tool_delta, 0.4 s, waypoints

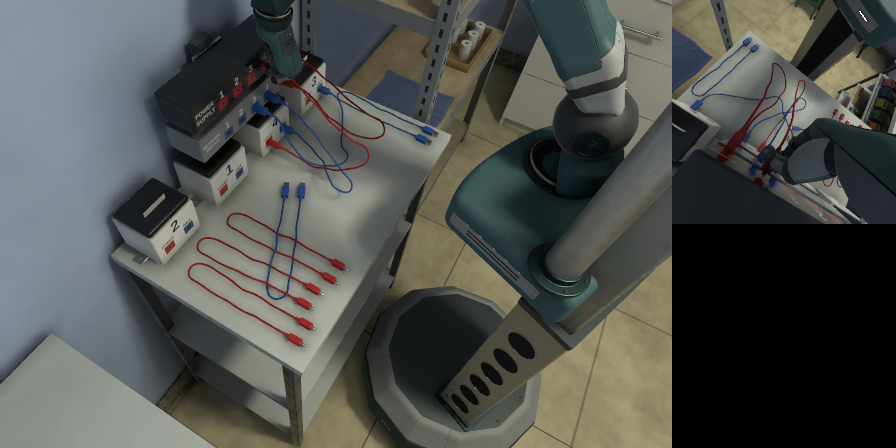R -105 600 766, -50 77 39, 60 64 -49, 0, tips 44 54 113, 20 48 121, 5 40 64. Base. Camera 841, 4 82 56, 100 -5 0

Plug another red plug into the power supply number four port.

R499493511500500500500t483500503i500496498m500500500 B500500500
